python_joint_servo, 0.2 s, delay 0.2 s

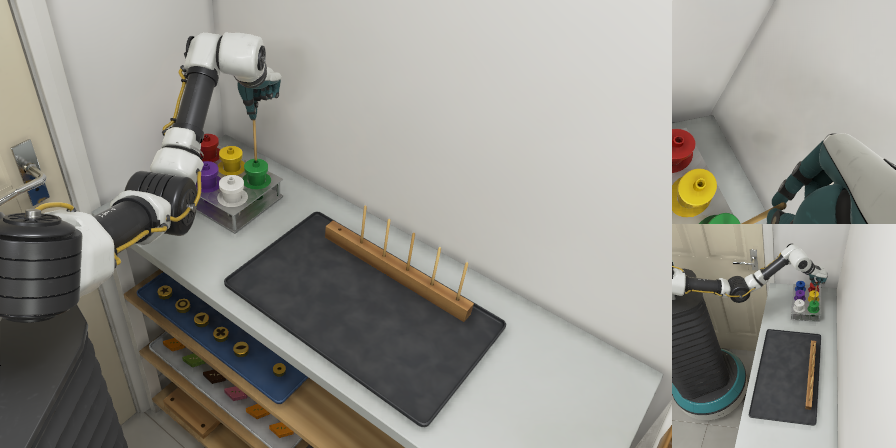R joints 58 4 63 3 -81 -1, 698 -263 1092, 5 1 -100, 100 -2 5, 0, tips 15 38 124, 16 54 125, 6 45 63, -10 43 56, -22 41 51. Torso joints 416. Base. Camera -409 -551 1815, 74 6 -67, 13 -99 5
arm.servo_j([1.008, 0.063, 1.103, 0.056, -1.405, -0.012])
arm.gripper.move(0.000)
arm.move_thumb(0.015, 0.038, 0.124)
arm.move_index(0.016, 0.054, 0.125)
arm.move_middle(0.006, 0.045, 0.063)
arm.move_ring(-0.010, 0.043, 0.056)
arm.move_little(-0.022, 0.041, 0.051)
torso.move(0.416)
base.move(0.000, 0.000, 0.000)

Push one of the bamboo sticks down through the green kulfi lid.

arm.servo_j([0.996, 0.063, 1.099, 0.056, -1.390, -0.010])
arm.move_thumb(0.016, 0.050, 0.120)
arm.move_index(0.018, 0.043, 0.121)
arm.move_little(-0.021, 0.041, 0.051)
